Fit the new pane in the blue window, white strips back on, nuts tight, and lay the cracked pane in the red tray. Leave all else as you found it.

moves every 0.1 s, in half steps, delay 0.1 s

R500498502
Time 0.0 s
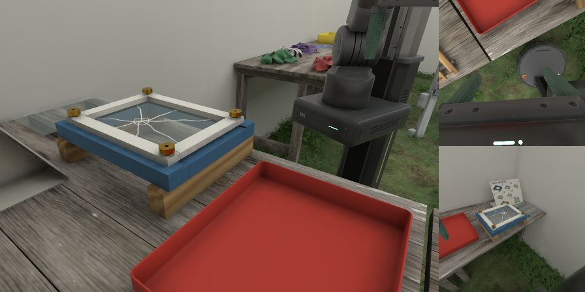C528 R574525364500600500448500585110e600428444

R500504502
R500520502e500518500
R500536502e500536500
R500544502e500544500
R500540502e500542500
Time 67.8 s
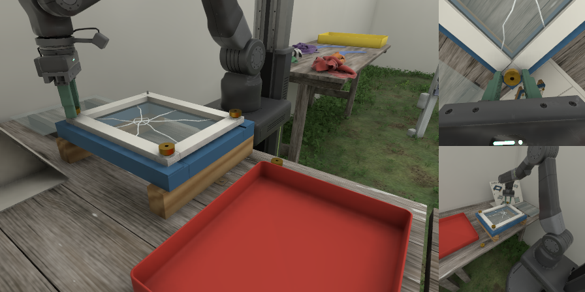C528 R418560395500600500513500401034e480454445

R502500502500620500500
R502498502500620500500
R502498502500620500500
R502498500500620500500
R502498500500620500500
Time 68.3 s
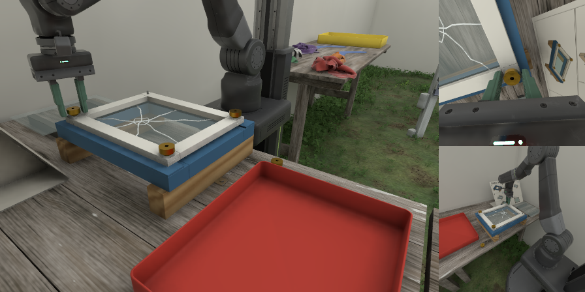C528 R418560395500600500417500445034e480454445

R502498500500620500500
R502500502500620500500
R502500502500620498500
R502498502500620498500
R500498500500620500500
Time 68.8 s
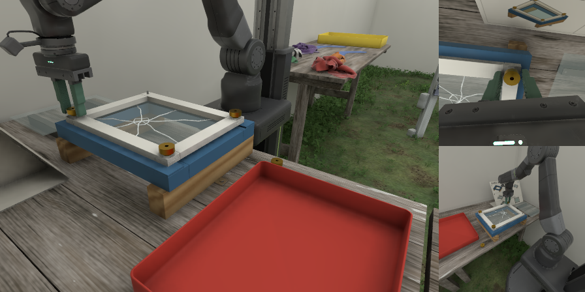C528 R418560395500600500414500551034e480454445

R500498500500620500500
R502498500500620500500
R502498502500620500500
R502498502500620500500
R502500502500620500500
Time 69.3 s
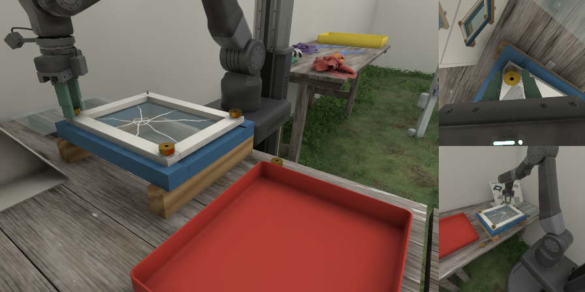C528 R418560395500600500508500600034e480455445

R502500500500620502500
R502498500500620502500
R502498500500620500500
R502498502500618500500
R500498502500588500500
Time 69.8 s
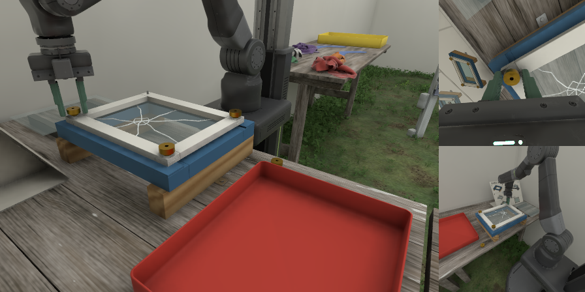C528 R418560395500600500593500537034e480455445

R502498500498542500500
hold
hold
R500498502500498500466
hold
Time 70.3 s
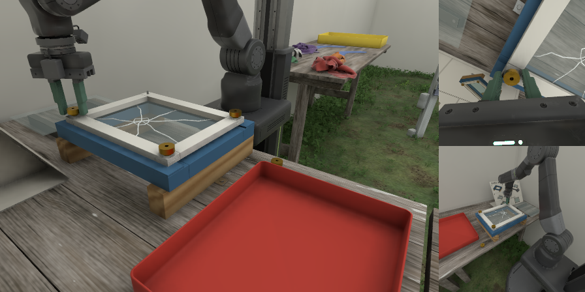C528 R418560395500600500600500497034e480454445

hold
R502498500500500502500
hold
R502498500500470500500
R502498502500422500500
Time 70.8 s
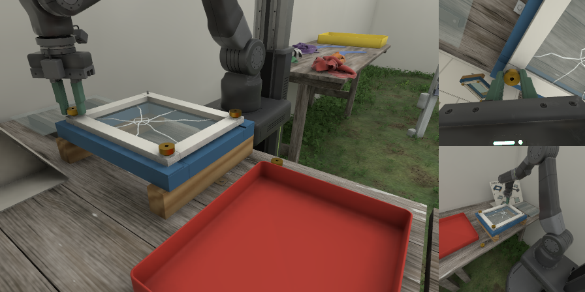C528 R418560395500600500600500498026e480454445

R502498502500390502500
R502498502500380500500
R502498502500380500500
R502496500500380500500
R502496502500380500500
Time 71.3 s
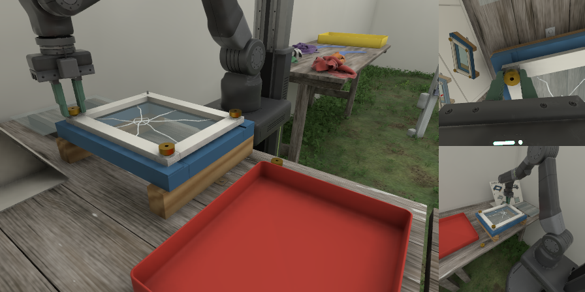C528 R418560395500600500561500579026e480454445

R502496502500380500500
R502496502500380500500
R502496502500380500500
R502496502500380500500
R502494502500380500500
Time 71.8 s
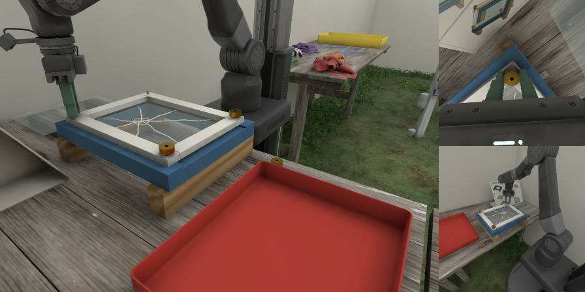C528 R418560395500600500456500590026e480454445

R502494502500380500500
R502494502500380500500
R502494502500380500500
R502494502500380500500
R502494502500380500500
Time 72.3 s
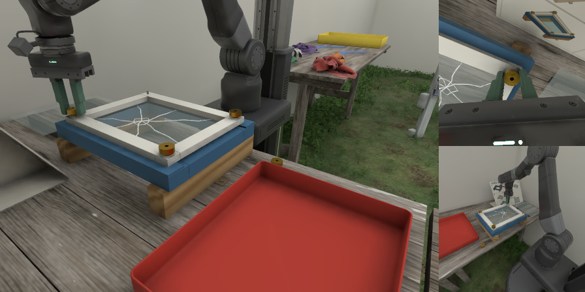C528 R418560395500600500400500500026e480454445

R502494502500380500500
R502492502500380500500
R502492502500380500500
R502492502500380500500
R500492502500378500500
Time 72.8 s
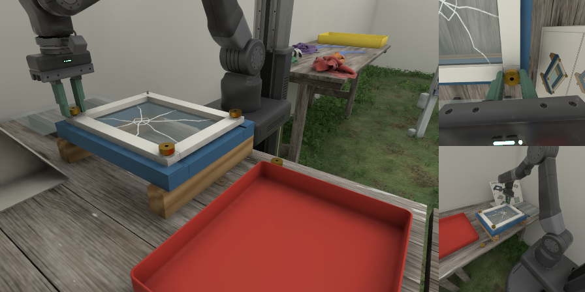C528 R418560395500600500456500410026e480454445

R500492502500378500500
R502494502500380500500
R502498500500412500500
R502498500500460500500
hold
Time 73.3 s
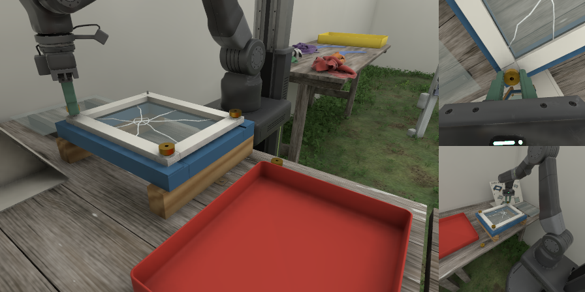C528 R418559395500600500555500416025e480454445

R502500502
hold
R510484500498504500500
R521462498500512500500
R554458494500534500500
R596478487500560500500
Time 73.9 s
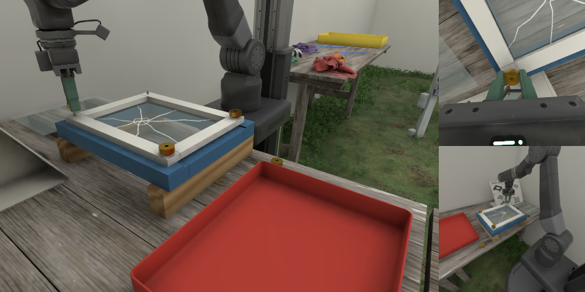C528 R420556395500600500555500416025e482453447

R625494485500578500500
R632498482500584500500
R630498482500584500500
R629498484500584498500
R629498484500584498500
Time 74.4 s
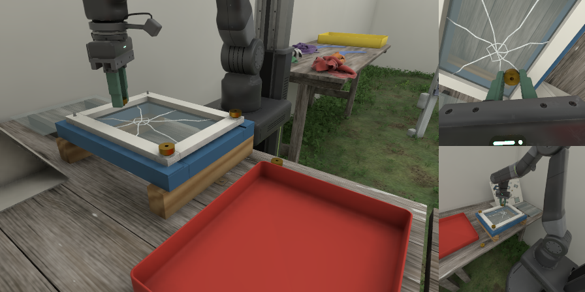C528 R450553390499600500490500401025e499445452

R631498484500584498500
R631500484498584500500
R629500484498584500500
R629498484500584498500
R630498482500584498500
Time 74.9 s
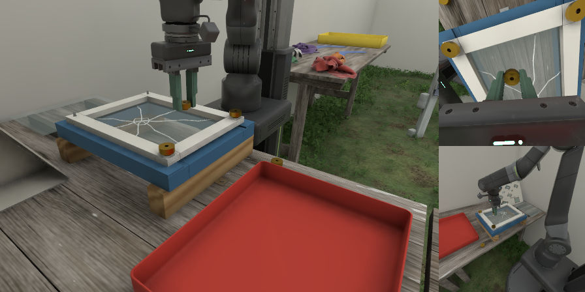C528 R485553386499600500423499436025e513442457

R630498482498584498500
R629498484498584498500
R629500484500584498500
R630504482500584498500
R619526482500578498500
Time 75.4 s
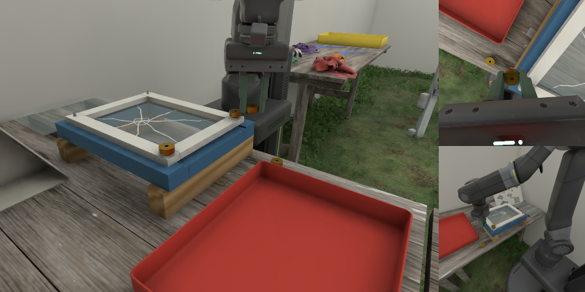C528 R520553381499600500400499509025e524442457

R605556485498568498500
R573588489498548498500
R536610494500524498500
R511610498500508498500
R500592500498502500500
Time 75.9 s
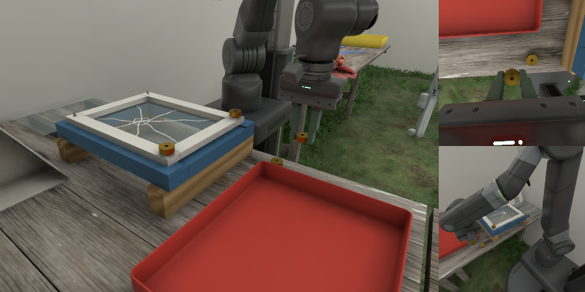C528 R543570378500600501418499557025e536448444

R498566502
R498542502
R498522502
hold
R500502502
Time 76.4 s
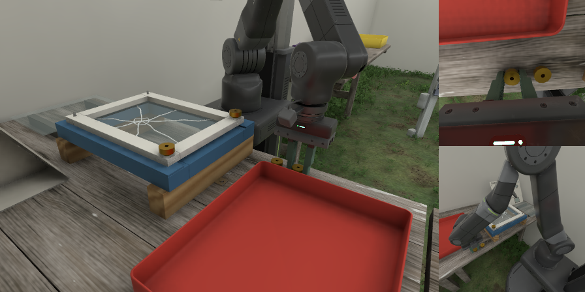C528 R543587378500600500418500558025e540455434

hold
R500498502
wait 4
R498498502500500500515
hold
hold
hold
R500500500
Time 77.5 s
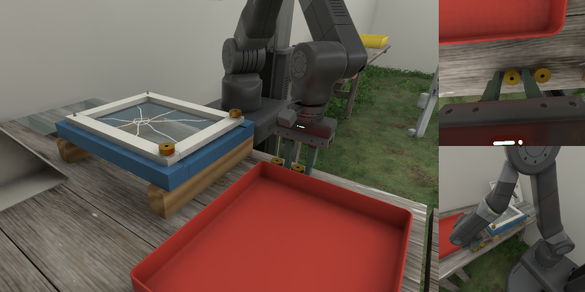C528 R543587378500600500418500558040e540455434

hold
R500486502
R499460504
R499428504
R500400502
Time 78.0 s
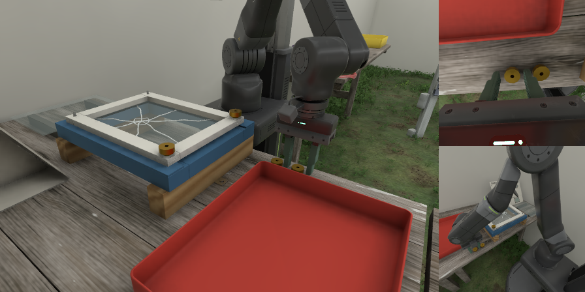C528 R543583377500600500418500558040e539453437

R490384498500512500500
R469384490500532500500
R445406479500558500500
R422444471502582500500
R407476466502598500500
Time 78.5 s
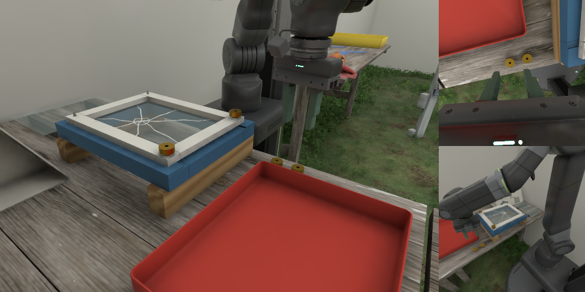C528 R537556375500600500434500575040e531444451

R401494463500602500500
R403498464498602500500
R403498465500602500500
R403498465500602500500
R403500465500602502500
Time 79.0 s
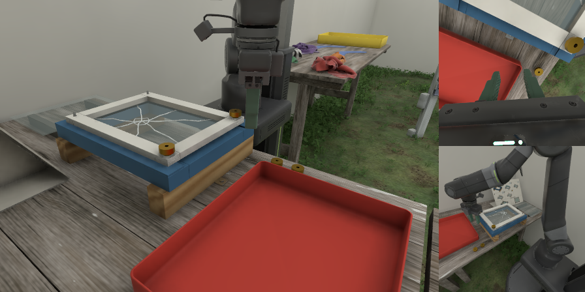C528 R512553365501600501521499598040e522447444

R403500465500604502500
R405498466500604502500
R409504467500598502500
R418518470500588502500
R437530478500568502500
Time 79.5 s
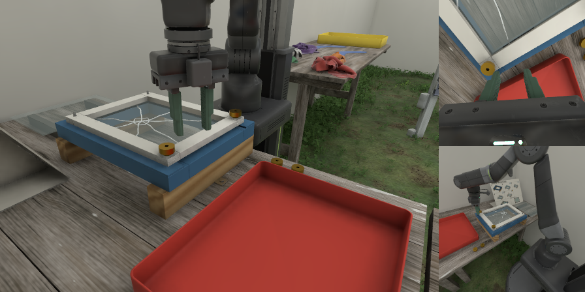C528 R486553355500600501592499539040e512453434

R467540492498534502500
R492536500498510500500
hold
R500502502
R500498502
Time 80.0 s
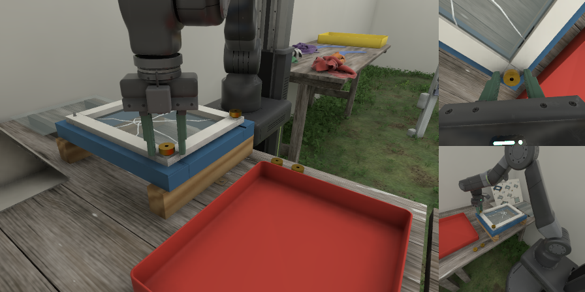C528 R478561352501600500600499508040e507458428

hold
R500498502500500500460
R500498502
hold
hold
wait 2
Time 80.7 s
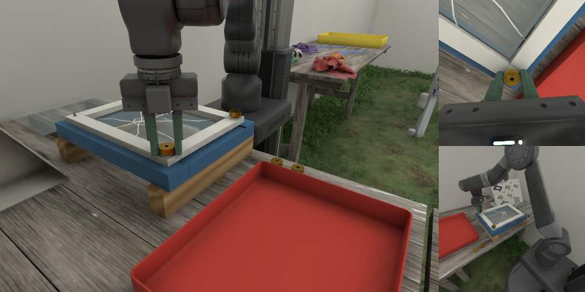C528 R478561352500600500600499509027e507458427

R500498502500478502500
R500498502500432502500
R500498502500396500500
R500498502500382500500
R500498502500380500500
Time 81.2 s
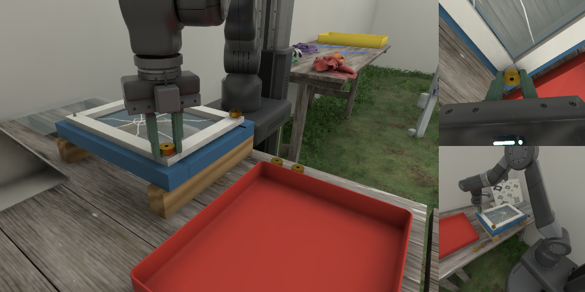C528 R478561352500600500587500550027e507458427

R500498502500380500500
R500498502500382500500
R500498502500382500500
R500498502500380500500
R500498502500380500500
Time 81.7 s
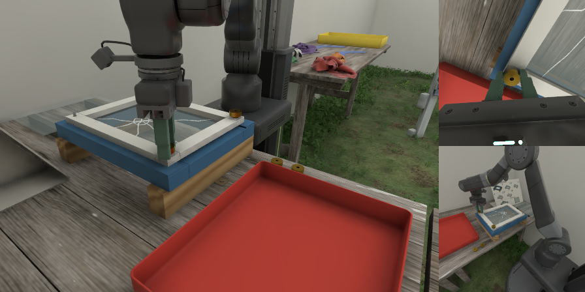C528 R478561352500600500494500600027e508458428

R500498502500382500500
R500498502500382500500
R500498502500380500500
R500498502500380500500
R500498502500382500500
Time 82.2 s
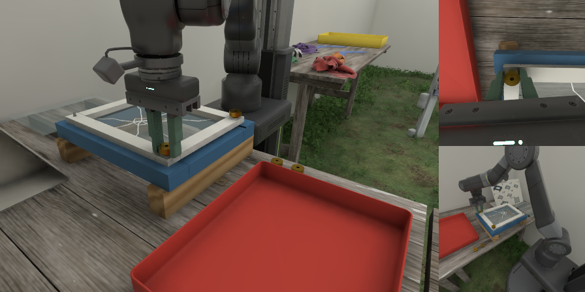C528 R478561352500600500408500539027e508458428

R500498502500382500500
R500498502500380500500
R500498502500380500500
R500498502500380500500
R500498502500382500500
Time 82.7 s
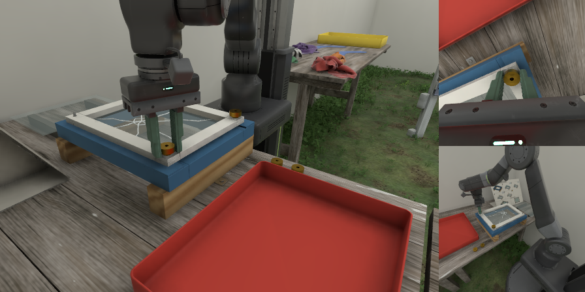C528 R478561352500600500424500435027e507458428

R500498502500382500500
R500498502500380500500
R500498502500380500500
R500498502500382500500
R500498502500382500500
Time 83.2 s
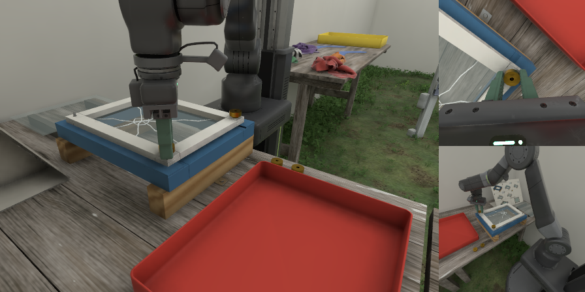C528 R478561352500600500524500403027e507458428

R500498502500380500500
R500498502500402500500
R500498502500450500500
R500498502500486500500
hold
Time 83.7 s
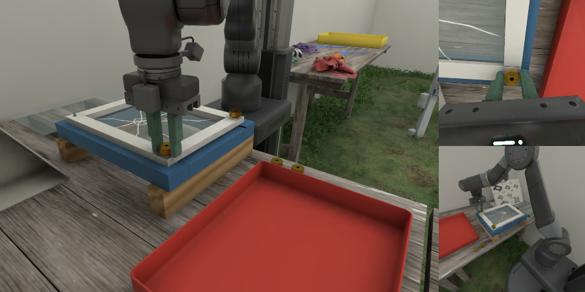C528 R478561352500600500590500457027e507458428

hold
R500498502500500500510
R500498502500500500507
hold
hold
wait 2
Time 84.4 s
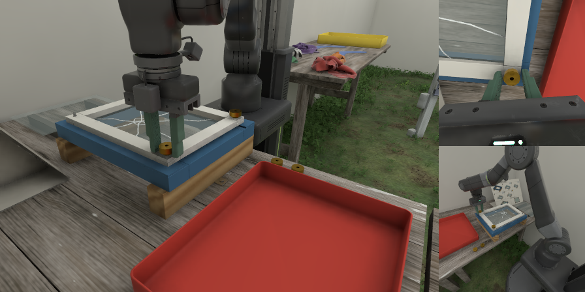C528 R478561352500600500590500457034e507458428

R500500502500522500500
R500500502500570500500
R500498502500606500500
R501498504500618502500
R501498504500620502500
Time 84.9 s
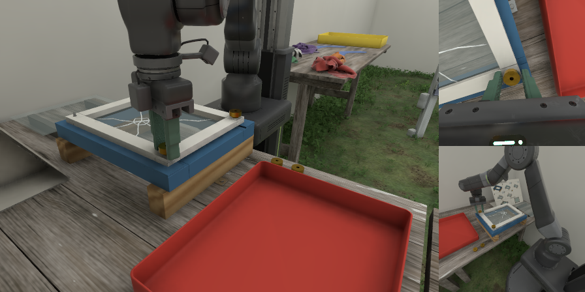C528 R477561352500600500554500416034e507458427

R500498502500620500500
R500498502500620500500
R500498502500620500500
R502498502500620500500
R500498502500620500500
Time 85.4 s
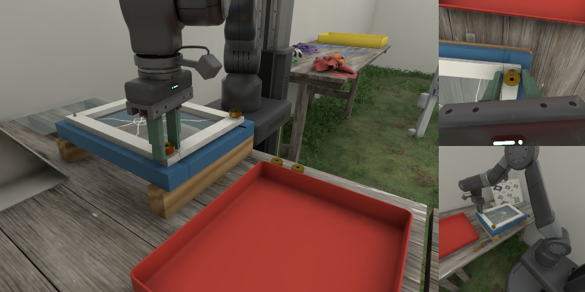C528 R478561352500600500448500414034e507458428

R500498502500620500500
R500498502500620500500
R500498502500620500500
R500500502500620500500
R499500504500620500500
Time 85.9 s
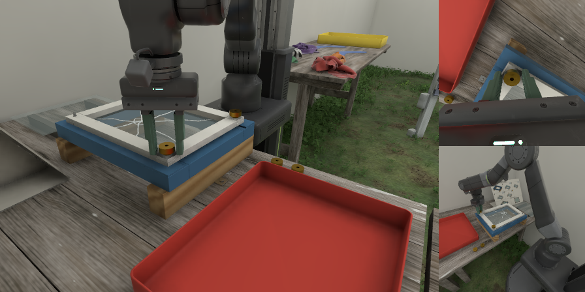C528 R478561352500600500400500509034e507458427

R499498504500620500500
R500498502500620500500
R500498502500622500500
R502498502500622500500
R502498502500620502500
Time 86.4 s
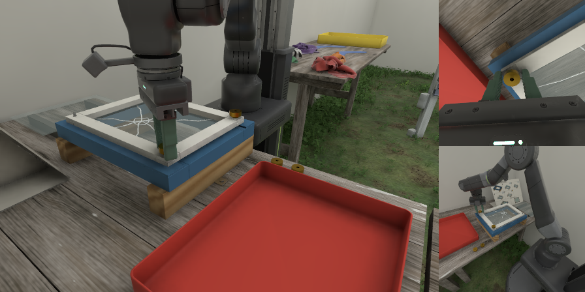C528 R477561352500600501465500594034e507458427

R500498502500620502500
R500498502498620500500
R500498502498598500500
R499498504500550500500
R500498502500514500500
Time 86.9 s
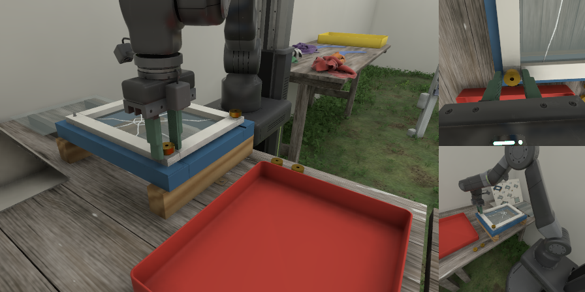C528 R478561352500600500559500581034e507458428

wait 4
R499498504
hold
R499498504
hold
hold
R500498502500500500466
hold
hold
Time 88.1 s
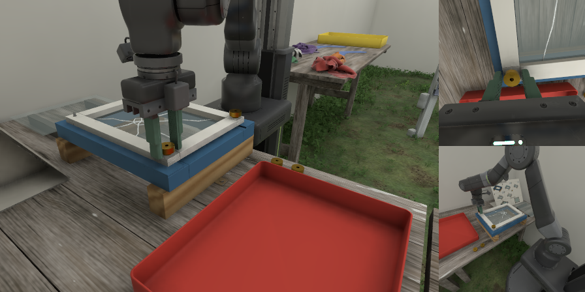C528 R477561352500600500561500580034e507458428

hold
hold
hold
R500498502500478500500
R500498502500430500500
R500498502500394500500
